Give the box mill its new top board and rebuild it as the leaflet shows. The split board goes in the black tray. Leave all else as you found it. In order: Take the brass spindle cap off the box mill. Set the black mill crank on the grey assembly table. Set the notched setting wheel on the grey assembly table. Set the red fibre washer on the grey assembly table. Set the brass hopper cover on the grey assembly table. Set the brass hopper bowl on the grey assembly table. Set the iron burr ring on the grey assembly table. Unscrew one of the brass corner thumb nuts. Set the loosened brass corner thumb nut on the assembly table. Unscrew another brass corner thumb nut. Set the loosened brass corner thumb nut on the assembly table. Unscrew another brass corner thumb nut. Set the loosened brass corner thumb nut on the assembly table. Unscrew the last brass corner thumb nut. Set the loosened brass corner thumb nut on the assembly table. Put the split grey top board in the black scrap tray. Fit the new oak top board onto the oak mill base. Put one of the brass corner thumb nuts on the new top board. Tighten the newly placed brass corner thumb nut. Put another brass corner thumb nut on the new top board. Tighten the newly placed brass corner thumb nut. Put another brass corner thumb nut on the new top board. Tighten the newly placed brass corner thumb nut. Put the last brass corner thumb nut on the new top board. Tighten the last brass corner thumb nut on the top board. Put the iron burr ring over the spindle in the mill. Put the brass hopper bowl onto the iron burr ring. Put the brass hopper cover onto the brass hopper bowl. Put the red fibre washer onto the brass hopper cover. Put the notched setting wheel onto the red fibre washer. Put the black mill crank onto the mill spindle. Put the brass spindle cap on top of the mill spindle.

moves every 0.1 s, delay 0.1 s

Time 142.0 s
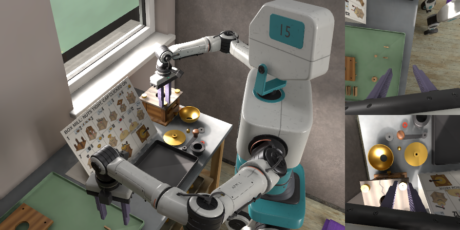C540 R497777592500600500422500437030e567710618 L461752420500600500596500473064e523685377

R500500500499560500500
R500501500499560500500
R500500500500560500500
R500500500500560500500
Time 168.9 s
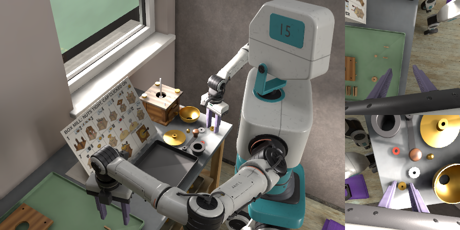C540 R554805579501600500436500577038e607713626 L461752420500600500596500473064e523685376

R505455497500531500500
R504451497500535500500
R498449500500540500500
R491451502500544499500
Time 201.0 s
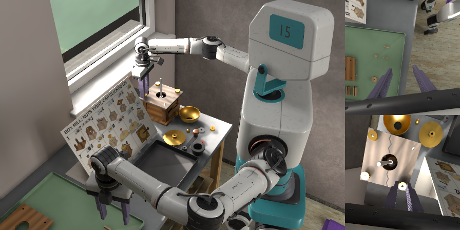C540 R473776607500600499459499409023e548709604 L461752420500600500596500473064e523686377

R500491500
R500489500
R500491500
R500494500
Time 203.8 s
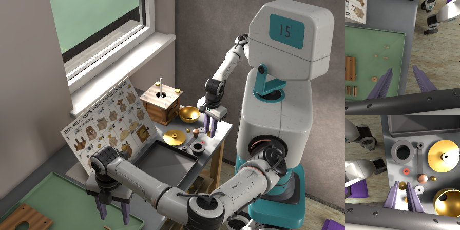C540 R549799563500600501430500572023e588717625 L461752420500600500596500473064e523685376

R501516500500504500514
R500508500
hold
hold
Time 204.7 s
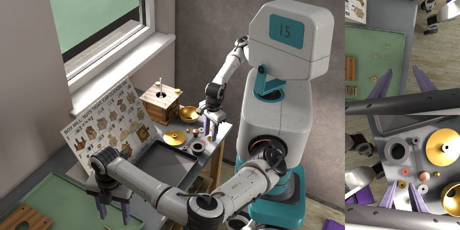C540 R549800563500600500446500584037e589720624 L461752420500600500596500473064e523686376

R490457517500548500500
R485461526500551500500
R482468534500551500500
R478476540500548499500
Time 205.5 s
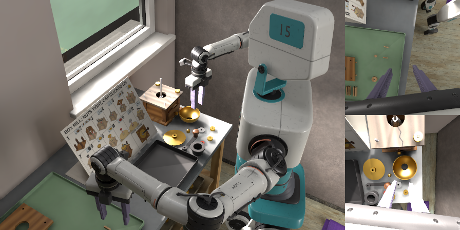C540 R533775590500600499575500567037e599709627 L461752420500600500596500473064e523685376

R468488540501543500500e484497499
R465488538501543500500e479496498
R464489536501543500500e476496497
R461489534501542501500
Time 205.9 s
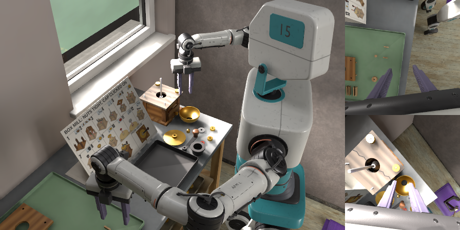C540 R519770607501600499600499508037e593708626 L461752420500600500596500473064e523685376

R459489532501542501500
R458489531501543500500
R458491530501545500500
R460498528501547500500
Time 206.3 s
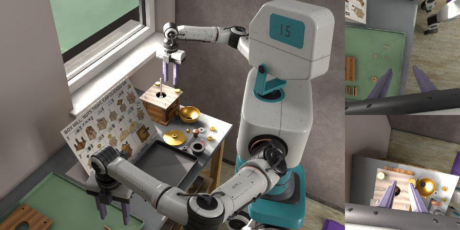C540 R502765622501600499584499446037e578707623 L461752420500600500596500473064e523685376

R463505526502547500500
R474512518502539500500
R485516510502529501500
R494512505501515501500
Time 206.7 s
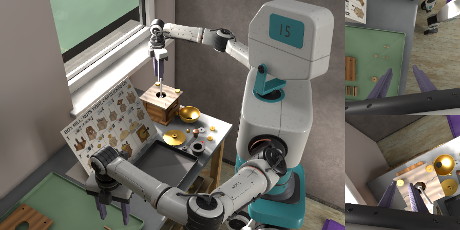C540 R489768631501600499536499407037e562707615 L461752420500600500596500473064e523685376

hold
R500500500501500500500
R500500499501500500500
hold
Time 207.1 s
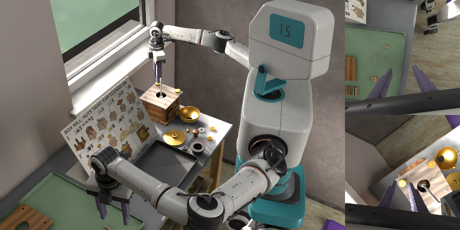C540 R488770632500600500527500404037e561708614 L461752420500600500596500473064e523685376

hold
R500507501
R500513501
R500517501
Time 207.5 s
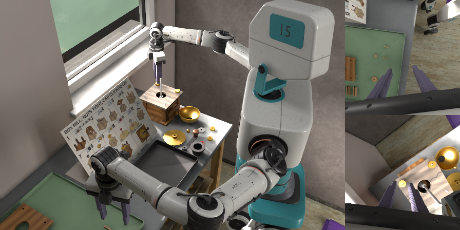C540 R488772632500600500527500404037e561708615 L461752419500600500596500473064e523685376

R500515500
R500510500
hold
hold
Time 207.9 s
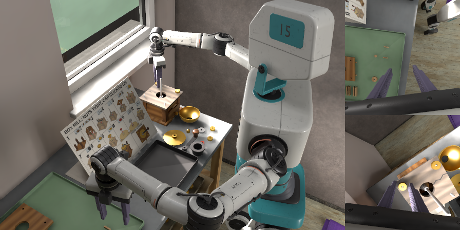C540 R488777632500600500528500404037e561711614 L461752420500600500596500473064e523685376

R500499499500500500462
hold
hold
hold
hold
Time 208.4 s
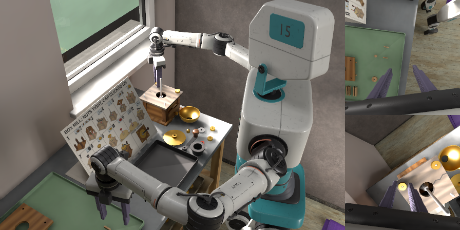C540 R488777632500600500528500404024e561711614 L461752420500600500596500473064e523685376

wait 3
R500503501
R500505501500496500500
R500506501500475500500
R500506500500452500500
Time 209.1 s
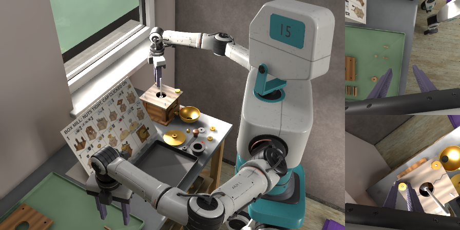C540 R488777632500600500529500404023e561711614 L462752419500600500596500473064e523685376

R500506500500441500500
R500506500500439500500
R500506500500439500500
R501506500500440500500
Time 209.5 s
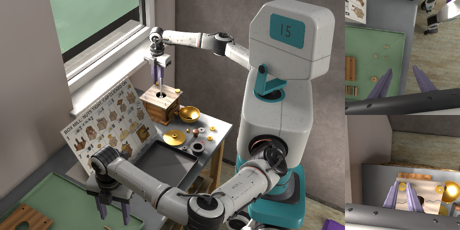C540 R488777632500600500588500453023e561711614 L462752419500600500596500473064e523685376

R501506500500440500500
R501506500500439500500
R501506500500439500500
R502506500500439500500
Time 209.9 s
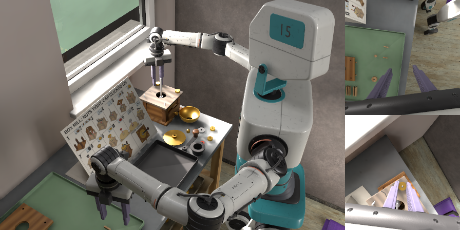C540 R488777632500600500592500539023e561711614 L462752419500600500596500473064e523685376

R502506500500439499500
R502506500500439499500
R502506500500439499500
R502506501500439499500
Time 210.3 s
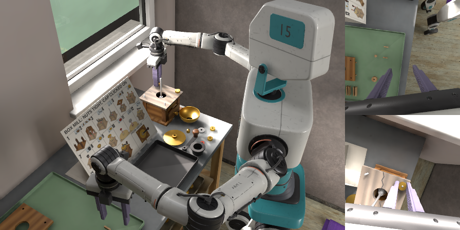C540 R487777632499600500526500597023e561711614 L462752419500600500596500473064e523685376

R502506501501439499500
R502506501501440500500
R502506501501440500500
R502506502501439499500
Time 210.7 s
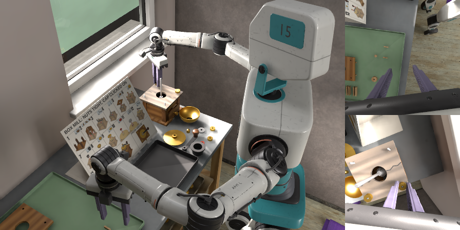C540 R487777631499600500441500580023e561710614 L462752419500600500596500473064e523685376

R502506502501439499500
R502505502500439499500
R502505502500440499500
R501505502501440500500
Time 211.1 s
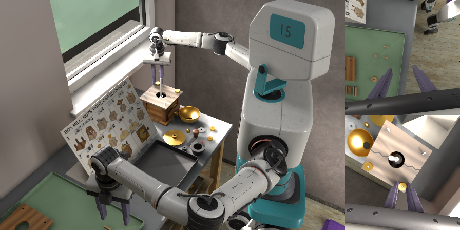C540 R488777631500600500400500503023e561710614 L462752419500600500596500473064e523685376

R501505502501439500500
R501505502501443500500e500498501
R500505502500464500500e499498500
hold
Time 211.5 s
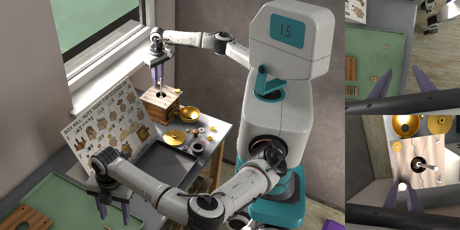C540 R488777631500600500433500425023e561710615 L462752419500600500596500473064e523685376

hold
hold
R500503502
R500500502500499500510
R500500502500500500508
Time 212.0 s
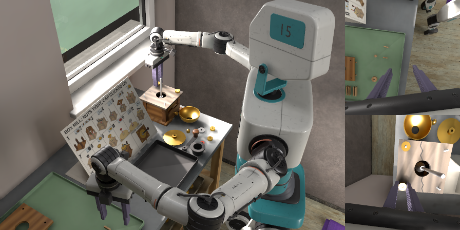C540 R488777631500600500442500418023e561709615 L462752419500600500596500473064e523685376

hold
hold
hold
hold
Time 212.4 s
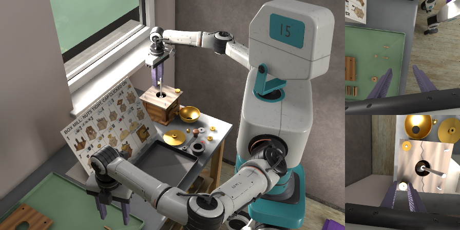C540 R488777632500600500442500418031e561709615 L461752420500600500596500473064e523685376

R500500499500504500500
R500500500500524500500
R500500500500547500500
R500500500500558499500
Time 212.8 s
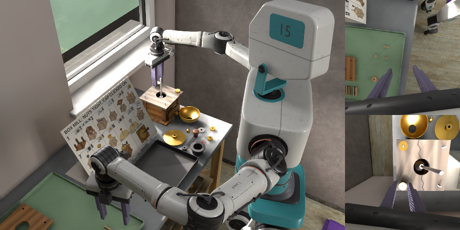C540 R488777632500600500431500428031e561709615 L461752420500600500596500473064e523685376

R500500500500560500500
R500500500500560500500
R500500500500560500500
R500500500500560500500
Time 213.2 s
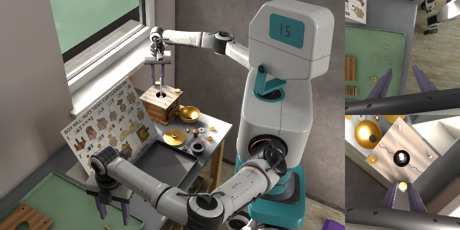C540 R488777632500600500400500508031e561709615 L461752420500600500596500473064e523685376

R500500500500560500500
R500500500500560500500
R500501500500560500500
R500501500500560500500
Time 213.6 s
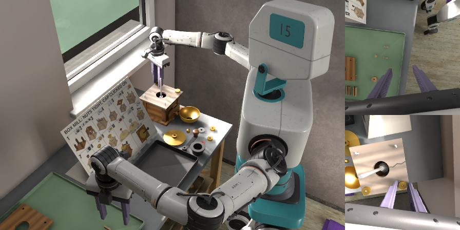C540 R488777632500600500444500583031e561710614 L461752420500600500596500473064e523685376

R500500500500560500500
R500500500500560500500
R500500500500560500500e501498500
R500500500500560500500 Le500501500
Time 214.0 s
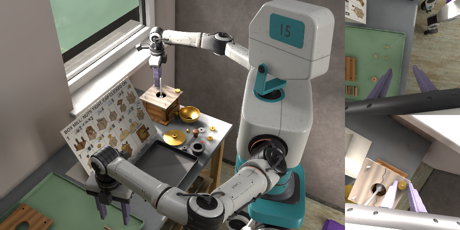C540 R488777632500600500530500595031e561710614 L461752420500600500596500473064e523685376

R500500500500560500500
R500500500500560500500
R500499500500559500500e502496501
R501500500500559500500
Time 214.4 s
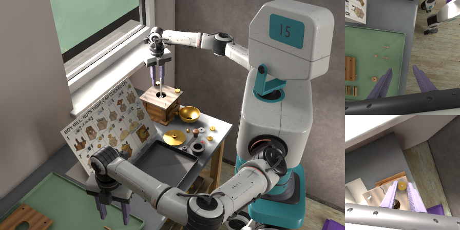C540 R488777632500600500593500536031e561711614 L461752420500600500596500473064e523685376

R500500500500560500500
R500500500500560500500
R500500500500556500469
R500500500500535500500
